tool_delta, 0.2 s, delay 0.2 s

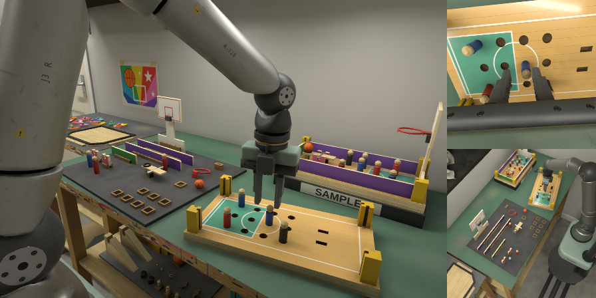R 96 293 513, 0 100 0, 92 0 -40, 32. Base. Camera 1221, 0 33 94, 100 -1 0

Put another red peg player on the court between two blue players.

R535418466500500499500
